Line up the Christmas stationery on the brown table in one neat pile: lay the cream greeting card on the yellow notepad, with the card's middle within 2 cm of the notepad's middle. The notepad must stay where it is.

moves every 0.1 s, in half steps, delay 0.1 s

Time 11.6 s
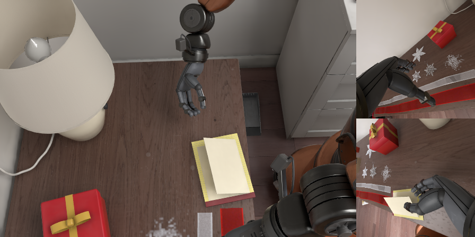C564 R499702357537522410437577493028t512519604i517560605m503559605r489560602e556629423 L515664271500600500592499539081t513510603i518411604m503411605r489410602e601575293

hold
hold
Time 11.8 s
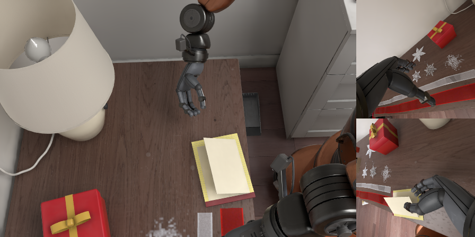C564 R499702357537522410437577493028t512519604i517560605m503559605r489560602e556629423 L515664271500600500592499539081t513510603i518411604m503411605r489410602e601575293

hold
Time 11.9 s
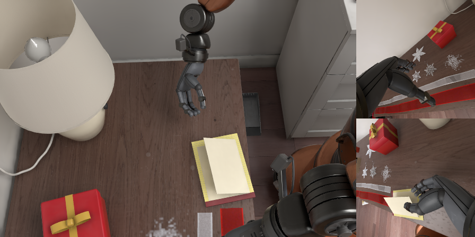C564 R499702357537522410437577493028t512519604i517560605m503559605r489560602e556629423 L515664271500600500592499539081t513510603i518411604m503411605r489410602e601575293

hold
hold
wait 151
done
